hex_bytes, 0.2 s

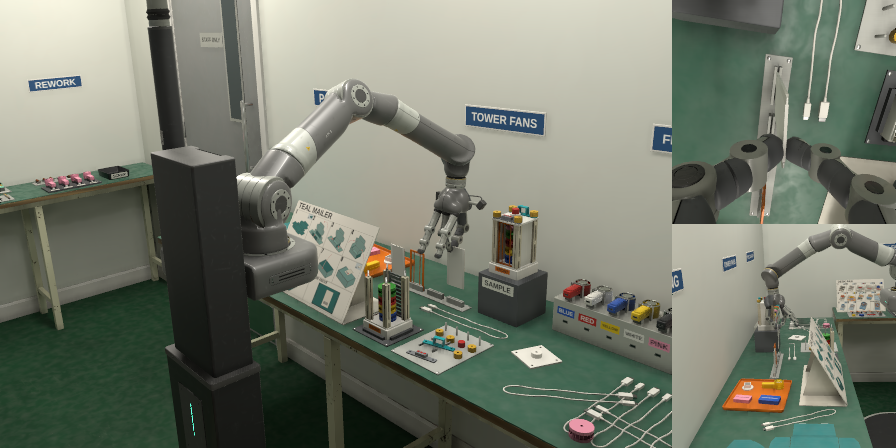R 317 686 1890, -6 100 -5, -72 -8 -69, 0, tips 0 -12 175, 30 105 171, 0 9 177, -30 106 172. Base. Camera 881, -1 31 95, 100 4 0

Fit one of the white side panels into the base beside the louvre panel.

7A696A67C7F28255A6FFF8008008008007BD8198008008008008187EF800800800
